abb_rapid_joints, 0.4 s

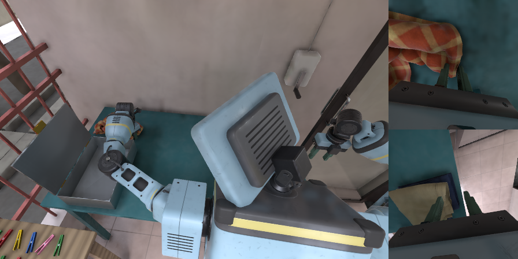R joints 132 57 -67 122 107 -110 67, 428 -264 903, 0 1 -100, 2 -100 0, 49. L joints 107 67 -61 61 77 -92 -41, 547 630 733, 3 2 -100, -53 -85 -3, 20. Torso joints 230. Base. Camera -107 202 1569, 67 8 -74, 14 -99 2
T_ROB_R: MoveAbsJ [132.3,57.5,-67.5,122.1,106.9,-110.4,67.3], vmax, fine, tool0;
T_ROB_R: g_MoveTo 49.2;
T_ROB_L: MoveAbsJ [106.7,67.2,-61.3,60.7,77.4,-92.4,-41.1], vmax, fine, tool0;
T_ROB_L: g_MoveTo 19.8;
Set_torso [229.7];
Set_base [0.0,0.0,0.0];

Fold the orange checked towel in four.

T_ROB_R: MoveAbsJ [132.3,57.4,-67.5,122.0,106.9,-110.4,67.4], vmax, fine, tool0;
T_ROB_L: MoveAbsJ [107.2,66.0,-61.6,58.4,76.2,-92.2,-42.2], vmax, fine, tool0;
T_ROB_L: g_MoveTo 9.5;
Set_base [-0.2,0.2,0.0];
